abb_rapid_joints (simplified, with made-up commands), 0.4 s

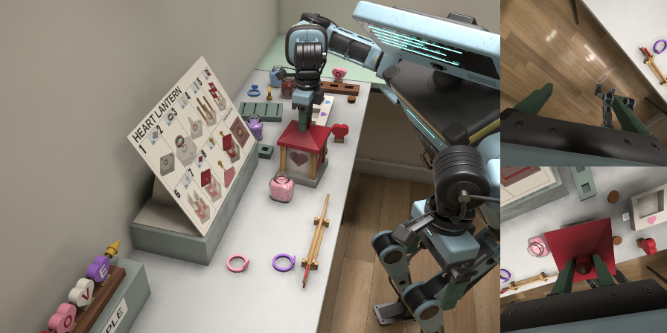R joints 138 48 -85 121 -72 98 -69, 423 -196 177, -1 1 -100, -60 -80 0, 36. L joints 21 115 31 105 119 -99 26, 418 436 268, 0 0 -100, 0 -100 0, 110. Torso joints 313. Base. Camera 803 856 889, -16 -77 -61, -97 22 -3
T_ROB_R: MoveAbsJ [138.2,48.3,-85.4,120.7,-72.5,98.1,-69.1], v10, fine, tool0;
T_ROB_R: g_MoveTo 35.8;
T_ROB_L: MoveAbsJ [21.2,115.3,30.6,104.7,118.6,-99.1,26.5], v10, fine, tool0;
T_ROB_L: g_MoveTo 110.0;
Set_torso [313.0];
Set_base [0.0,0.0,0.0];

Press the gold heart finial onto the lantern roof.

T_ROB_R: MoveAbsJ [141.1,48.1,-82.9,118.0,-68.5,102.1,-69.8], v100, fine, tool0;
Set_base [0.0,-0.1,0.0];
